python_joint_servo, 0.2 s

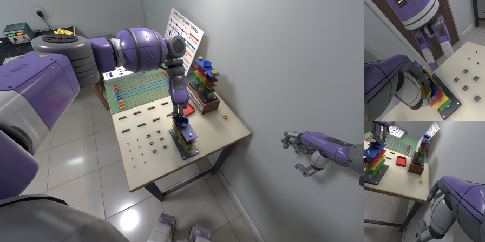R joints 26 93 -39 133 67 -32 28, 327 -248 202, -7 16 -98, 91 42 0, 30, tips 16 16 107, 16 78 108, 6 44 74, -10 40 66. L joints 90 31 -94 68 118 -92 -115, 436 137 169, 0 1 -100, 87 50 1, 20, tips 13 -29 124, 24 -64 125, 6 -64 126, -10 -43 56. Torso joints 523. Base. Camera 93 19 605, 56 16 -82, 27 -96 0
right.servo_j([0.454, 1.620, -0.689, 2.326, 1.162, -0.563, 0.491])
right.gripper.move(0.030)
right.move_thumb(0.016, 0.016, 0.107)
right.move_index(0.016, 0.078, 0.108)
right.move_middle(0.006, 0.044, 0.074)
right.move_ring(-0.010, 0.040, 0.066)
left.servo_j([1.563, 0.533, -1.640, 1.185, 2.054, -1.610, -2.010])
left.gripper.move(0.020)
left.move_thumb(0.013, -0.029, 0.124)
left.move_index(0.024, -0.064, 0.125)
left.move_middle(0.006, -0.064, 0.126)
left.move_ring(-0.010, -0.043, 0.056)
torso.move(0.523)
base.move(0.000, 0.000, 0.000)

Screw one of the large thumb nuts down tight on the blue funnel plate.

right.servo_j([0.456, 1.621, -0.688, 2.327, 1.163, -0.564, 0.492])
right.move_thumb(0.015, 0.016, 0.107)
left.servo_j([1.530, 0.707, -1.596, 1.372, 2.084, -1.326, -1.608])
left.gripper.move(0.023)
left.move_thumb(0.014, -0.027, 0.124)
left.move_index(0.023, -0.065, 0.125)
left.move_middle(0.006, -0.065, 0.125)
